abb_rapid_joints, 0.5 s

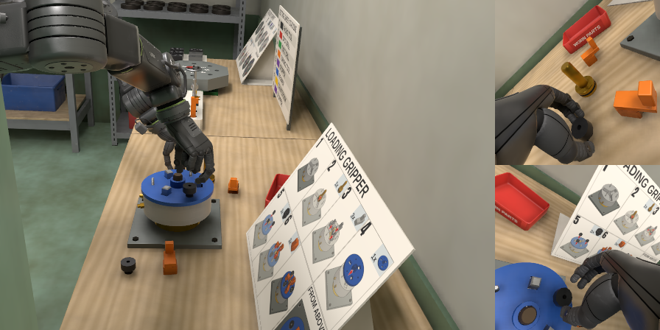R joints 106 17 -119 100 75 -73 113, 520 -41 1009, -16 8 -98, 88 -44 -18, 33, tips 12 17 104, 20 62 105, 5 63 105, -8 34 55, -18 33 50. L joints 83 60 -120 115 25 -48 90, 486 242 880, 1 -3 -100, -100 0 -1, 33, tips 12 -17 104, 20 -63 105, 5 -62 105, -8 -34 54, -18 -33 49. Torso joints 790. Base. Camera 538 -916 1447, 10 90 -43, 99 -7 7
T_ROB_R: MoveAbsJ [106.2,17.1,-118.6,100.1,74.9,-73.0,112.9], vmax, fine, tool0;
T_ROB_R: g_MoveTo 33.0;
T_ROB_R: Set_thumb [12.4,16.8,104.0];
T_ROB_R: Set_index [20.5,62.1,104.8];
T_ROB_R: Set_middle [5.2,62.5,105.1];
T_ROB_R: Set_ring [-8.4,34.3,55.0];
T_ROB_R: Set_little [-17.8,33.2,49.7];
T_ROB_L: MoveAbsJ [83.0,59.6,-120.0,114.7,24.6,-48.1,89.8], vmax, fine, tool0;
T_ROB_L: g_MoveTo 33.3;
T_ROB_L: Set_thumb [12.2,-16.5,104.1];
T_ROB_L: Set_index [19.9,-62.6,105.2];
T_ROB_L: Set_middle [5.3,-62.3,105.3];
T_ROB_L: Set_ring [-8.0,-34.3,54.2];
T_ROB_L: Set_little [-18.0,-32.9,48.7];
Set_torso [789.8];
Set_base [0.0,0.0,0.0];

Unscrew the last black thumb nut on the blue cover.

T_ROB_R: MoveAbsJ [106.0,14.6,-123.5,99.2,74.2,-68.4,115.7], vmax, fine, tool0;
T_ROB_R: g_MoveTo 24.7;
T_ROB_R: Set_thumb [12.4,20.7,104.0];
T_ROB_R: Set_index [19.5,58.2,104.8];
T_ROB_R: Set_middle [5.2,57.5,105.1];
T_ROB_R: Set_ring [-8.4,34.3,55.1];
T_ROB_R: Set_little [-17.2,33.4,49.1];
T_ROB_L: MoveAbsJ [86.4,61.2,-119.8,117.4,28.3,-49.7,87.2], vmax, fine, tool0;
T_ROB_L: g_MoveTo 33.2;
T_ROB_L: Set_thumb [12.3,-16.3,104.1];
T_ROB_L: Set_index [19.9,-62.4,105.2];
T_ROB_L: Set_middle [5.2,-61.7,105.2];
T_ROB_L: Set_ring [-8.1,-33.4,55.8];
T_ROB_L: Set_little [-18.0,-32.9,50.4];
Set_base [0.1,0.0,0.0];
